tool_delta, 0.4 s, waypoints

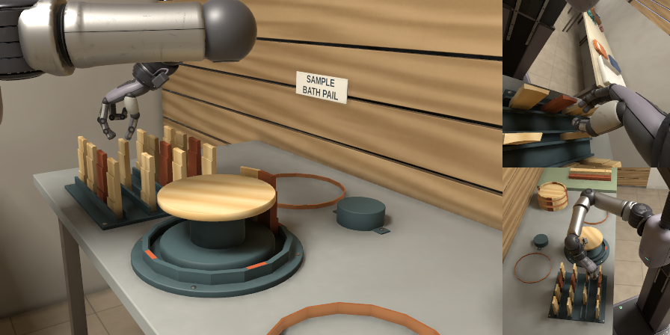R -261 236 1004, -7 100 0, -100 -7 4, 20, tips 13 23 104, 20 56 105, 6 55 105, -8 34 55. Base. Camera 380, 0 29 96, 100 0 0

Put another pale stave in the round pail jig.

R470562508500504444501t500500500i500500500r500500500 B500500500
